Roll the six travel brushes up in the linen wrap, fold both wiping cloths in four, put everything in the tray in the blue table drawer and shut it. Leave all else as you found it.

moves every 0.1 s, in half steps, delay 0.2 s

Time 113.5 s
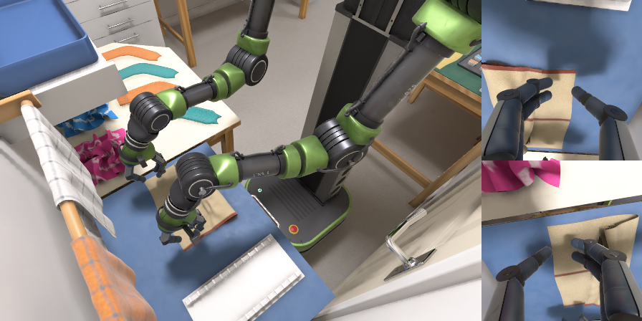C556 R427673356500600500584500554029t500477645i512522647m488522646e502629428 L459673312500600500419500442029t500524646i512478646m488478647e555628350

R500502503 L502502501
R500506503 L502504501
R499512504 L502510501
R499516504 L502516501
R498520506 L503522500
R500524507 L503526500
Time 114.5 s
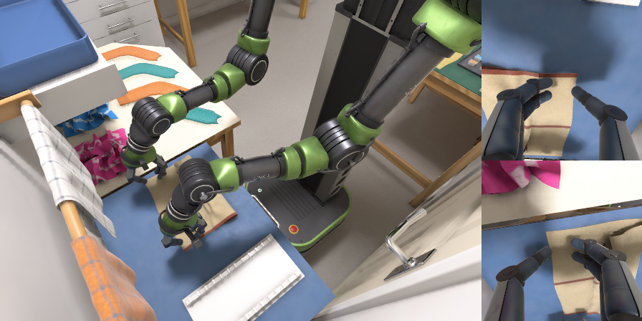C556 R427679358500600500584500554029t500477645i512522647m488522646e502630429 L459679311500600500419500442029t500524646i512478646m488478647e556628350

R499516504 L502516501
R499510504 L503510500
hold
R502500501
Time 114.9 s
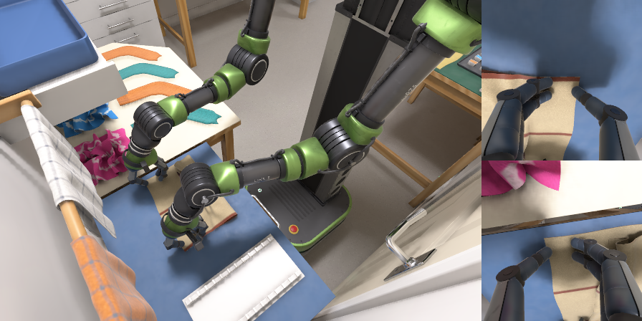C556 R426683359500600500584500554029t500477645i512522647m488522646e502630430 L459683312500600500419500442029t500524646i512478646m488478647e556628350

hold
Li500499500
Ri500501500
Rt500504500i500496500m500496500 Lt500496500i500504500m500504500
Rt500505500 Lt500495500m500505500
Ri500496500m500496500 Lt500495500i500504500m500505500
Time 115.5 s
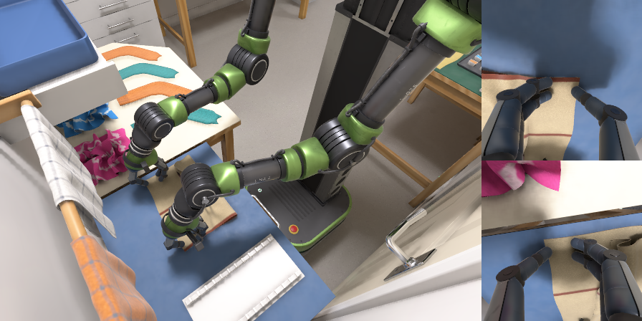C556 R426683359500600500584500554028t500477645i512522646m488522646e502630430 L459683311500600500419500442029t500523645i512478646m488478647e556628350

Rt500505500i500495500m500496500 Lt500495500i500504500m500505500
Rt500505500m500496500 Lt500495500i500504500m500505500
Ri500496500m500496500 Lt500495500i500504500m500505500
Rt500505500i500495500m500496500 Lt500496500i500504500m500505500
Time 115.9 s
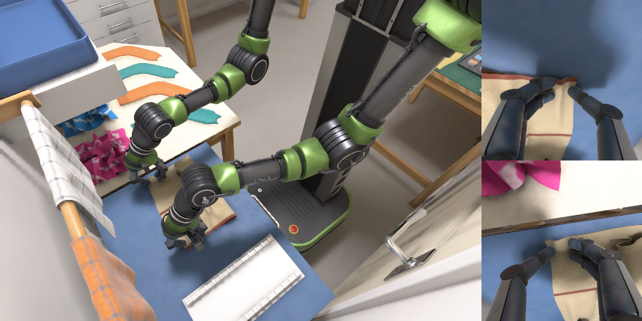C556 R426683359500600500584500554016t500484645i512516646m488517646e502630430 L459683311500600500419500442016t500516645i512483646m488484647e556628350

Rt500504500m500496500 Lt500496500i500504500m500505500
Rt500504500i500495500m500496500 Lt500496500i500504500m500505500
Rt500504500i500495500m500496500 Lt500496500i500504500m500505500
Rt500504500i500495500m500495500 Lt500496500i500504500m500505500
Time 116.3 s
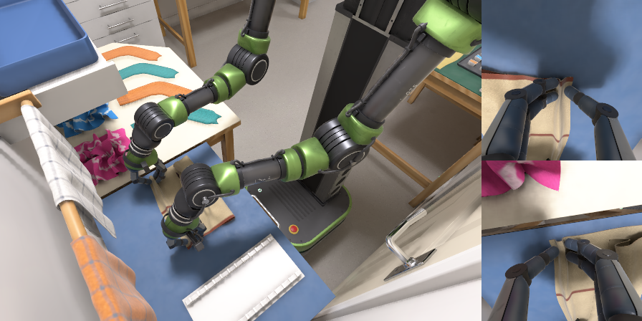C556 R426683359500600500584500554008t500488645i512512646m488513646e502630430 L459683311500600500419500442007t500512645i512487646m488489647e556628350

Rt500505500i500495500m500495500 Lt500496500i500504500m500505500
Rt500505500i500495500m500495500 Lt500496500i500504500m500505500
Rt500505500i500495500m500495500 Lt500496500i500504500m500505500
Rt500505500i500494500m500495500 L502504501t500495500i500505500m500506499
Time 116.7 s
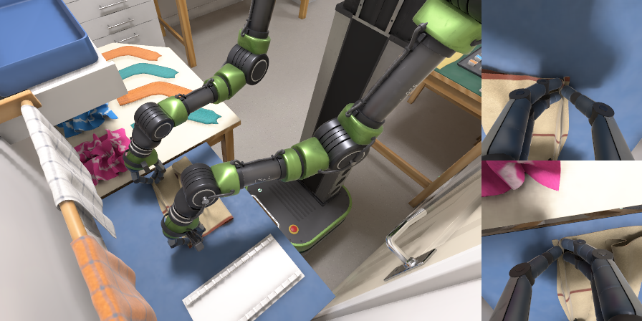C556 R426683359500600500584500554000t500492646i512508647m488508647e502630430 L459683311500600500419500442000t500507645i512492646m488493647e556628350

Rt500501499i500493499m500494499 Lt500499500i500505500m500502499
Rt500503499i500497499m500498499 Li500506500
Rt500510495i500492496m500493496 Lt500497499i500503499m500504499
Rt500517492i500488494m500489495 Lt500491496i500506497m500508497
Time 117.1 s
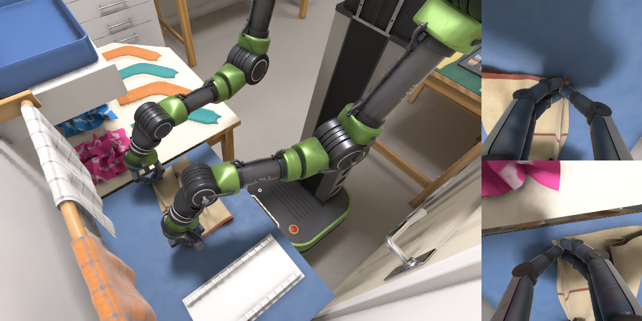C556 R426683359500600500584500554000t500492647i512505648m488506648e502630430 L459683311500600500419500442000t500507646i512494648m488494648e556628350

Rt500520489i500485492m500486493 Lt500485492i500510494m500513494
Rt500520490i500485493 Lt500481490i500514493m500515492
Lm500515493
Lt500482491i500513494
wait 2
R500500503 L504502501
R502496504 L506498502
R505490503 L508492503
R507484505 L508484503
R508476506 L508478506
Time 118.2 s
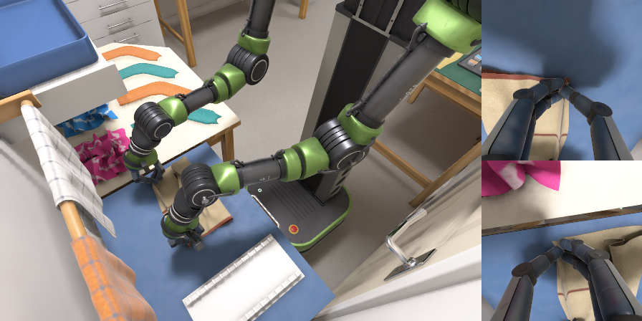C556 R426683359500600500584500554000t500494646i512505647m488505647e502630430 L459683312500600500419500442000t500506646i512494647m488495647e556628350

R510472507 L510474507
R511472508499500502500 L511472508499500502500
R513474509498500503500 L513474509498500503500
R516478512498500503500 L516476512497500505500
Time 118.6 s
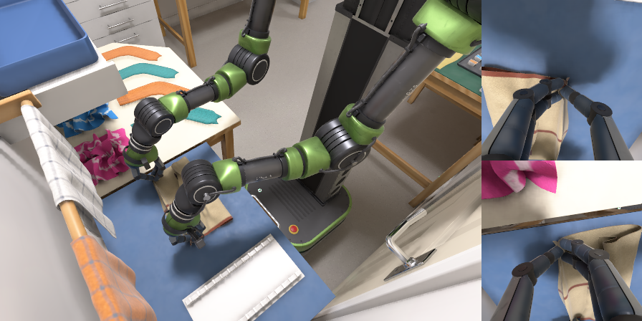C556 R427678360500600500584500554000t500494646i512505647m488505647e504630431 L461679312500600500419500442000t500506646i512494647m488495647e558629351

R518478513497500505500 L521478512497500505500
R520478514497500505500 L521478512497500505500
R521480515495500507500 L521480512497500505500
R521480515495500507500 L521482515495500507500
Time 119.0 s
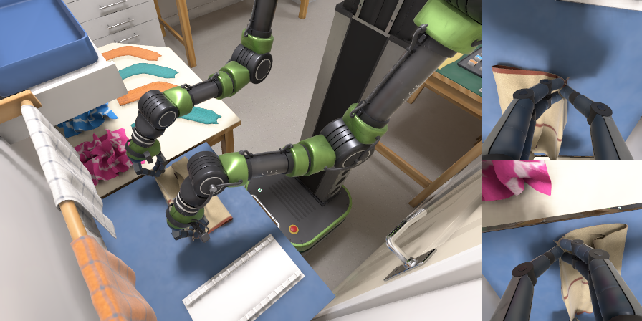C556 R430674362497600498584503554000t500494646i512505647m488505647e507632434 L464675314497600498419496442000t500506646i512494647m488495647e562631352

R521482515495500507500 L521482515495500507500
R520482514495500507500 L521482515495500507500
R521482512495500507500 L521480512495500507500
R519484511495500507500 L519482511495500507500
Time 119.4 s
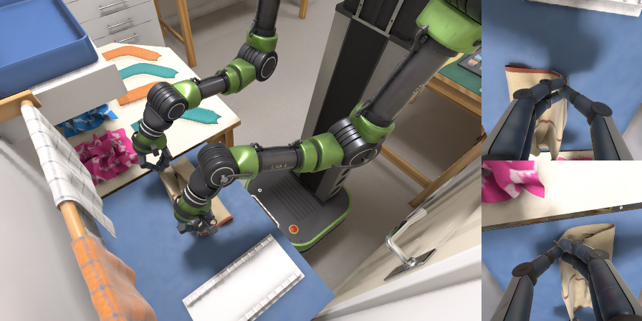C556 R433671364494600495584508554000t500494646i512505647m488505647e510633437 L467672317494600496419492442000t500506646i512494647m488495647e566632354

R516486512497500505500 L516486512497500505500
R513488509498500503500 L513490509498500503500
R510492507 L508492506498500503500
R505494503499500502500
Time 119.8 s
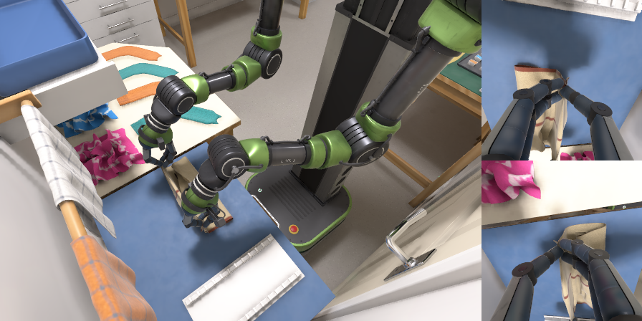C556 R436668366490599492584513553000t500494646i512505647m488505647e514633441 L470669319490599493419488442000t500506646i512494647m488495647e571633356

L503498502
hold
hold
hold
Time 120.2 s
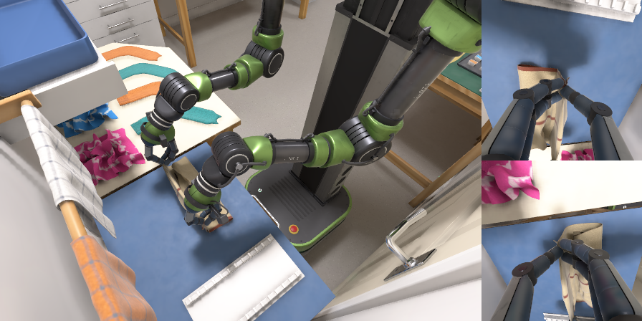C556 R437667367489599492583514553000t500494646i512505647m488505647e515634443 L471668319489599492420486442000t500506646i512494647m488495647e573633357

R505500503 L503498502
R508502506500500503500 L508498503499500502500
R511502508499500504500 L511500505498500503500
R515502510497500505500 L515502510497500505500
R518502513495500507500 L518504513495500507500
R520502514495498507500 L521504515495500507500
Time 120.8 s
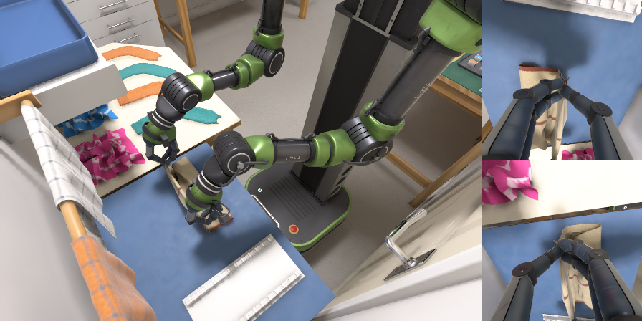C556 R438668368487599492583515553000t500494646i512505647m488505647e518634445 L472668320487599491420484442000t500506646i512494647m488495647e575633357

R523504516495498507500 L523504516495500507500
R523504516494498508500 L524504515495500507500
R523506516494500508500 L524504515494500508500
R523506516494500508500 L523504516494500508500
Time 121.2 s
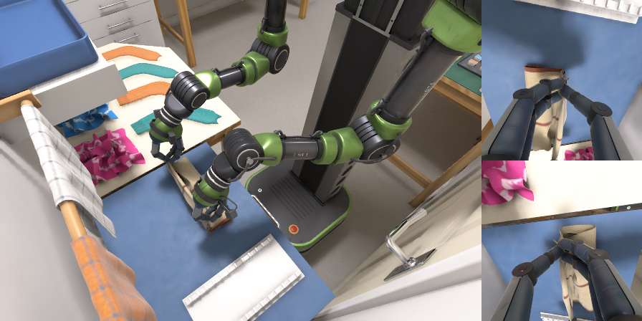C556 R442669370484598488582520553000t500494646i512505647m488505647e522634450 L475669323484598488420480443000t500506646i512494647m488495647e582634359

R521506515494500508500 L523506516494502508500
R521508515494498508500 L521508515495500507500
R521510515496498509500 L522510513494500508500
R521510515496498509500 L521510515494500508500
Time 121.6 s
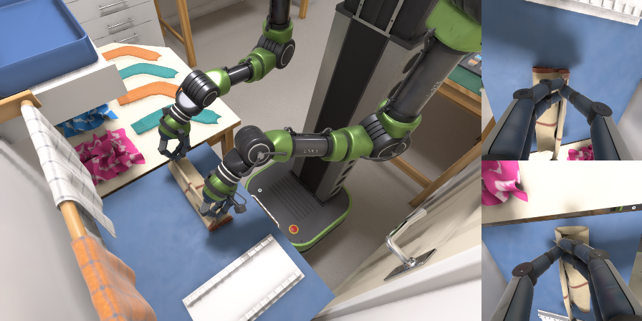C556 R445670373479596485581526553000t500494646i512505647m488505647e528634456 L479670325479597485421474444000t500506646i512494647m488495647e589634361

R522512513496498509500 L521510515494500508500
R521512515495498507500 L521512515494500508500
R520514514494498508500 L520514514494500508500
R520514514494498508500 L520514514494500508500
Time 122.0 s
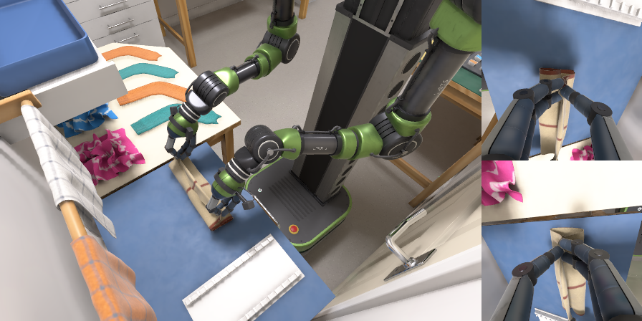C556 R448672375474595482579531553000t500494646i512505647m488505647e531633461 L482672327475595482423469445000t500506646i512494647m488495647e594634362

R520514514496498509500 L521514512494500508500
R520512514496498509500 L521514512494500508500
R518512513495498507500 L518512513495500507500
R516510512495498507500 L515510510495500507500
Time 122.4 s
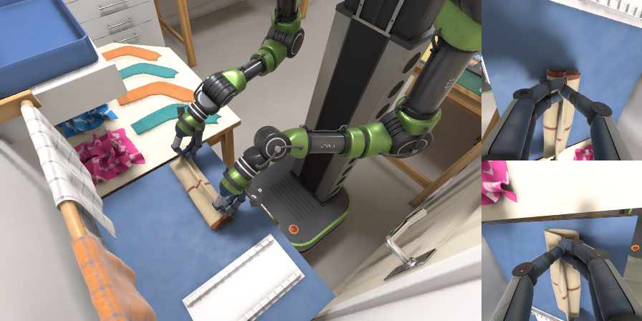C556 R452675377469593478576538553000t500494646i512505647m488505647e536632468 L485675330469593478425462446000t500506646i512494647m488495647e602633362

R511508508 L511508508
R508506506498500503500 L511506505498500503500
R505504503499500502500
hold
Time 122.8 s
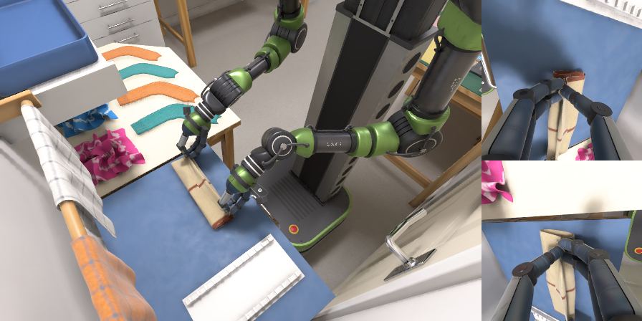C556 R454676379466591476574542553000t500494646i512505647m488505647e538630471 L488676332466591475426458447000t500506646i512494647m488495647e606632362

hold
hold
hold
hold
R498498499 L498498499501500498500
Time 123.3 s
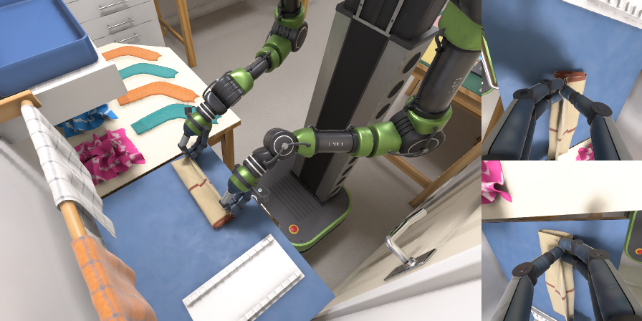C556 R455677379466591476574542553000t500494646i512505647m488505647e538630471 L488677332466591475426458447000t500506646i512494647m488495647e606632362

R495496497501500498500 L495498497
R490494493503502495500 L490496493503500495500
R485494490505502493500 L485494490505500493500
R482494487506502492500 L480492486506500492500
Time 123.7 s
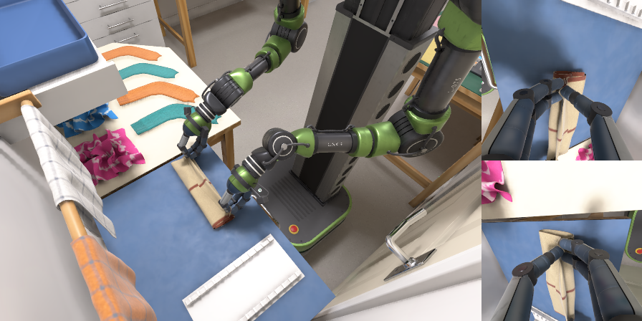C556 R454676379466591476574542553000t500494646i512505647m488505647e538630471 L488677331467591476426459447000t500506646i512494647m488495647e606632362

R477492484507500490500 L477492484507500490500
R474490484508500489500 L476490483507500490500
R476490483508500489500 L476490483508500489500
R476490483506502487500 L476490483508500489500
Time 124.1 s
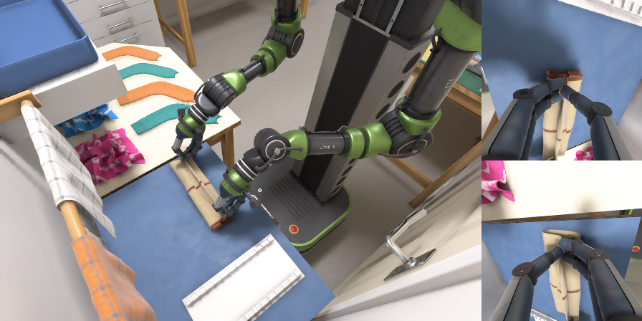C556 R451675376471594480577535554000t500494646i512505647m488505647e534632465 L484676329472594479424465446000t500506646i512494647m488495647e600633362

R476492483506502487500 L476492483508500489500
R476494483508502489500 L476494483508500489500
R476496483507502490500 L476496483507500490500
R476498483507502490500 L476498483507500490500
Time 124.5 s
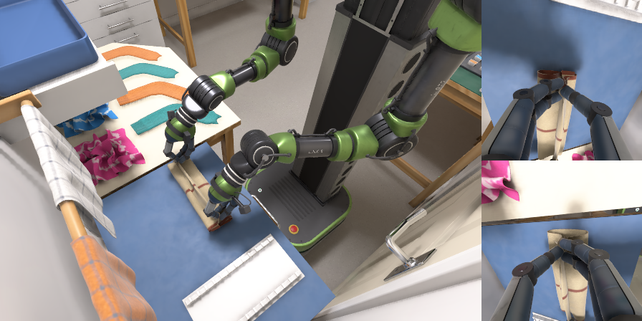C556 R446674373478596484580527554000t500494646i512505647m488505647e529634457 L479674326479596484422473444000t500506646i512494647m488495647e591634361

R474498484507502490500 L476498483507500490500
R476500483508502489500 L476500483508500489500
R476500483508502489500 L476500483508500489500
R476502483508502489500 L476502483508500489500
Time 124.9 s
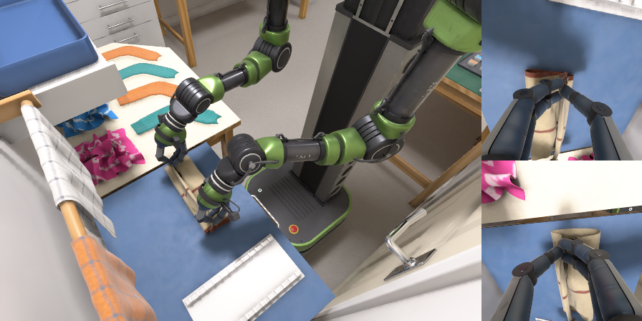C556 R441674370485598489582519555000t500494646i512505647m488505647e522634450 L475674322485598489420481443000t500506646i512494647m488495647e582634359

R476502483507502490500 L476502483507500490500
R476504483507502490500 L476504483507500490500
R474504484506502492500 L477506481506500492500
R476506485506502492500 L478508482506500492500
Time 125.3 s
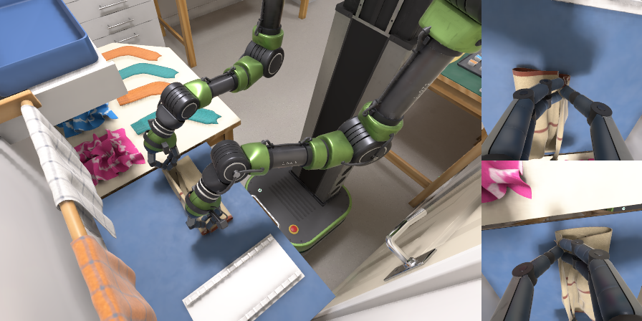C556 R436675366492600495584509554000t500494646i512505647m488505647e514633441 L470675319493600495419491442000t500506646i512494647m488495647e571633356

R477510484505502493500 L479510485505500493500
R479512485503500495500 L479510485503500495500
R480514486502500497500 L480514486502500497500
R480514486502500497500 L482514484502500497500
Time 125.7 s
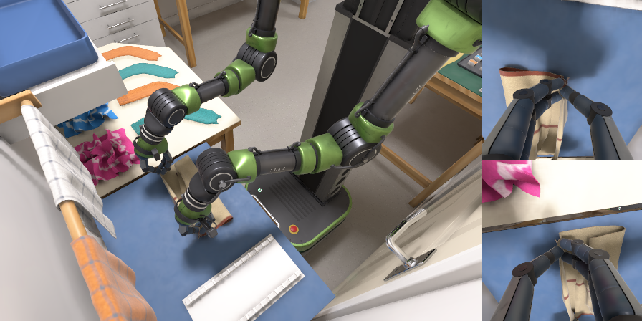C556 R432677363496600498584504554000t500494646i512505647m488505647e509632436 L466677316497600498419496442000t500506646i512494647m488495647e565631354

R482516487 L480514486
R482514487501500498500 L482514487501500498500
R485512490501500498500 L485512490501500498500
R489508492501500498500 L490508493
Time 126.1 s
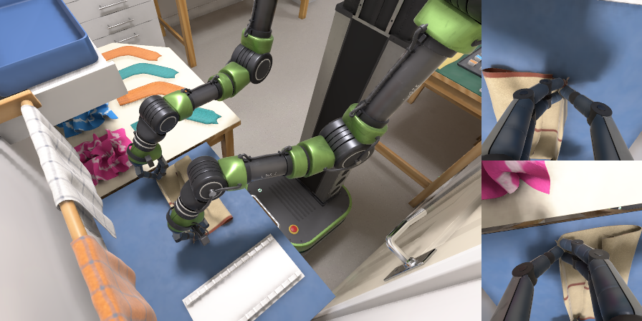C556 R429680361499600499584502554000t500494646i512505647m488505647e505631432 L462680313499600499419499442000t500506646i512494647m488495647e560630351

R493504495 L493506495501500498500
R496502499 L497502498
hold
hold
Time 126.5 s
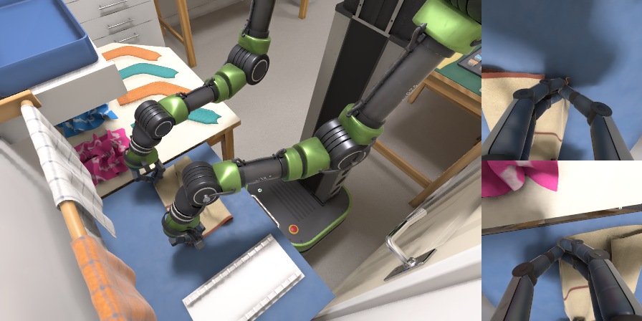C556 R426682359500600500584500554000t500494646i512505647m488505647e503630430 L460682312500600500419500442000t500506646i512494647m488495647e556628350

hold
R503496502 L504496501
R505492503 L506492502
R508488506 L507488505499500502500
R510484507499500502500 L510484507
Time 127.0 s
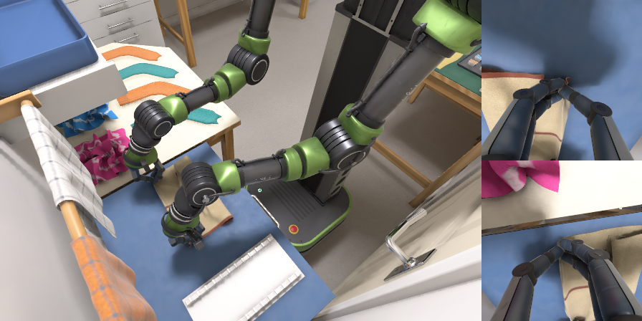C556 R426681359500600500584500554000t500494646i512505647m488505647e503630430 L460681312500600500418500442000t500506646i512494647m488495647e556628350

R513480509 L511480508498500503500
R515476510499500502500 L513476509
R515474510499500502500 L515474510
R515474510498500503500 L517474510499500502500
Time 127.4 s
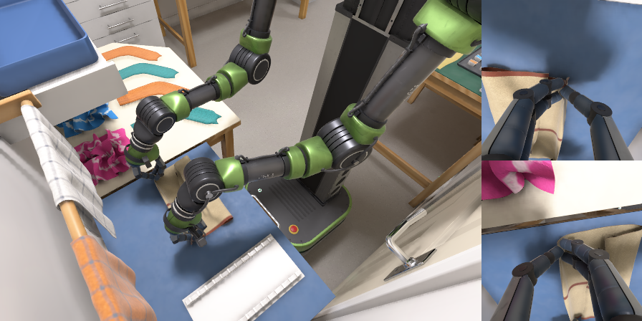C556 R428679360499600499584501554000t500494646i512505647m488505647e504631431 L461679313499600499419498442000t500506646i512494647m488495647e558629351

R516476512 L517476510498500503500
R518478513498500503500 L518476513
R518478513498500503500 L520478514498500503500
R520478514497500505500 L520478514497500505500
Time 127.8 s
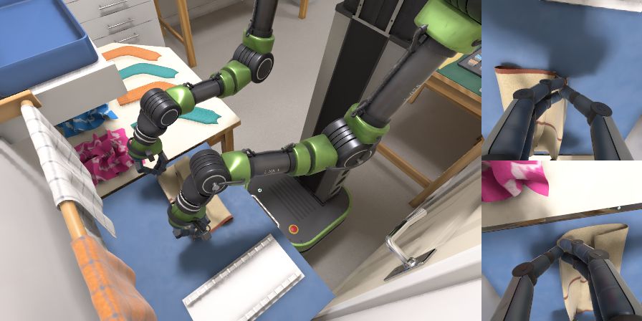C556 R431674362497600498584503554000t500494646i512505647m488505647e506631434 L464674315497600498419497442000t500506646i512494647m488495647e561630352

R520480514 L521480512497500505500
R521480512497498505500 L522480513497500505500
R521482512497498505500 L521480515497500505500
R521482515497498505500 L521482515497500505500
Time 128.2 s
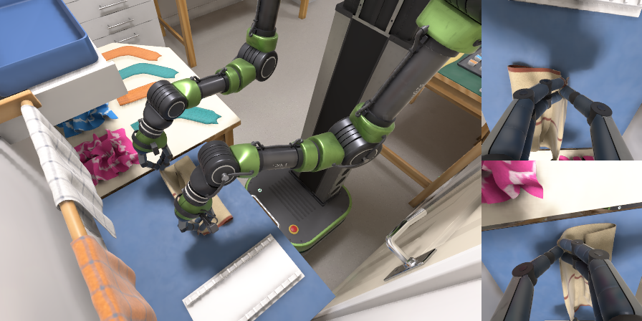C556 R434670364495600496584506554000t500494646i512505647m488505647e510632437 L467671317494600496419493442000t500506646i512494647m488495647e566632354

R521482515497500505500 L521482515497500505500
R521484515498500506500 L522482513497500505500
R520484514498500506500 L522482513497500505500
R520482514497498505500 L522482513497500505500
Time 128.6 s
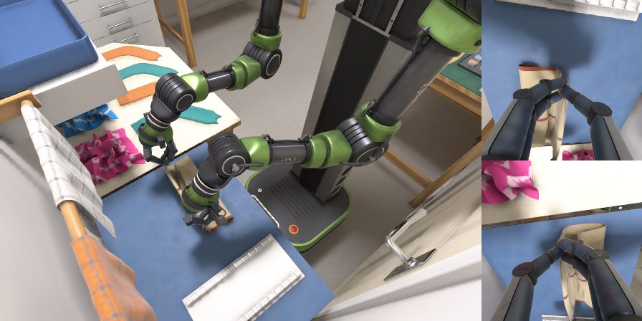C556 R438667367491599494583511554000t500494646i512505647m488505647e515634442 L471667320491599494419489442000t500506646i512494647m488495647e572633356

R520482514497498505500 L521482515497500505500
R521482515497498505500 L521482515497500505500
R520482514497500505500 L521480515497500505500
R520482514495500507500 L521480515497500505500
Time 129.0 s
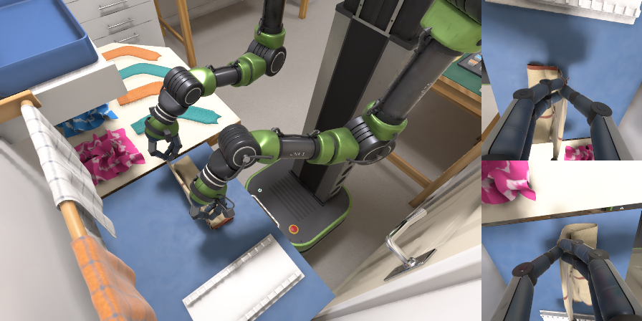C556 R441664369488599491582515555000t500494646i512505647m488505647e518634446 L475664322488599491419485443000t500506646i512494647m488495647e577634358

R520482514495500507500 L521480515497500505500
R520484514497498505500 L521480512497500505500
R518482513497498505500 L522480513497500505500
R518482513497498505500 L520480514495500507500
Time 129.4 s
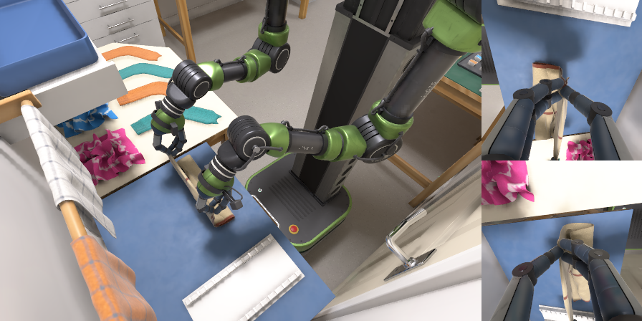C556 R444661371485598489582519554000t500494646i512505647m488505647e521634449 L478661325485598489420481443000t500506646i512494647m488495647e581634359

R516484512498500506500 L518482513
R516486512498500506500 L516484512497500505500
R513490509 L513488509
R508492506 L510492507
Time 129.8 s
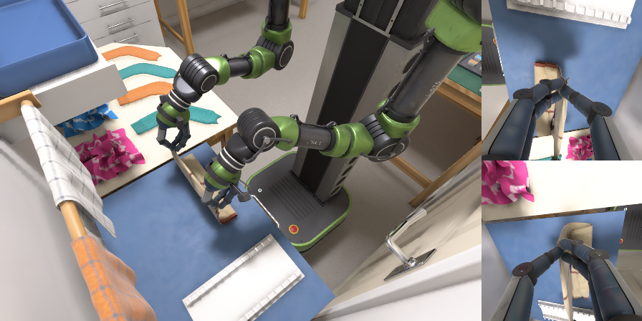C556 R447658374481597487580523555000t500494646i512505647m488505647e525634453 L481657327481597487421477444000t500506646i512494647m488495647e586634360

R505496503499500502500 L505494503499500502500
hold
hold
hold
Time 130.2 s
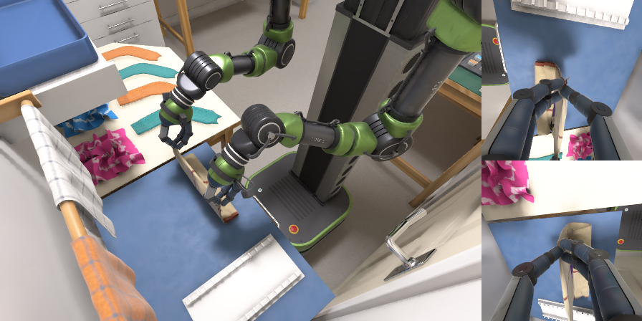C556 R448657374480597486580524555000t500494646i512505647m488505647e526634455 L482656328480597486421476444000t500506646i512494647m488495647e588634360

R505500503 L504502501
R508502506 L508504503
R513506509499500502500 L514508508499500502500
R516508512498500503500 L516510512498500503500
